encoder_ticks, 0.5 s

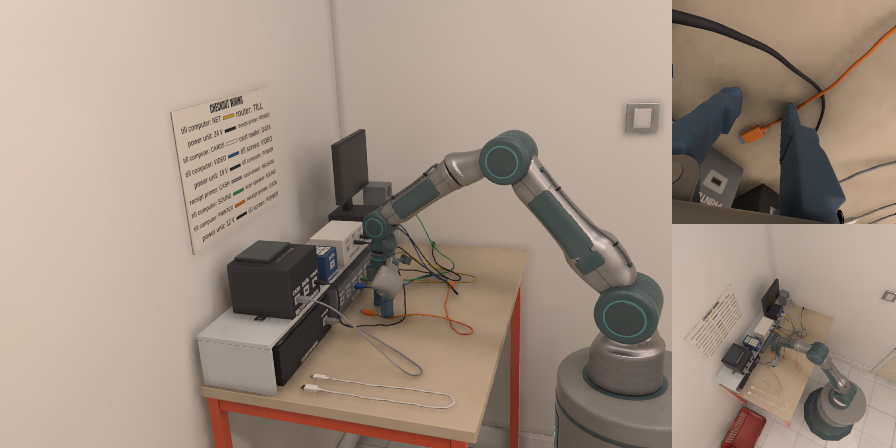R joints 4 34 92 0 55 -45, 617 -39 836, -1 0 -100, -66 76 1, 50. Torso joints 31. Base. Camera -30 1352 1594, 46 -83 -31, -88 -47 -8
2091,2435,3090,2049,2669,1539,50,31,0,0,2048

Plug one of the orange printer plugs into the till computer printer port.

2077,2436,3093,2049,2665,1552,50,31,0,0,2048
